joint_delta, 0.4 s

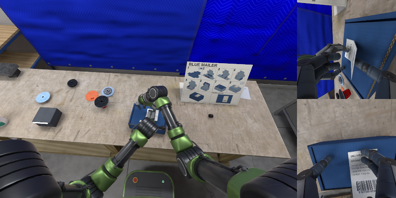R joints -25 14 88 30 -77 121, 532 37 998, 8 -3 -100, -14 -99 2, 70, tips 0 -44 145, 12 43 147, -12 43 146. L joints -40 -10 114 -9 -91 33, 464 0 1028, 82 -9 -56, -56 6 -83, 27, tips 0 24 131, 12 -21 131, -12 -21 130. Torso joints 800. Base. Head 3 57. Camera 98 2 1792, 54 3 -84, 5 -100 0

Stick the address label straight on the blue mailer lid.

R499495479500521487501t500497501i500501500m500494501 L485484535498477512485t500495497i500500500m500500500 T499 B500500500
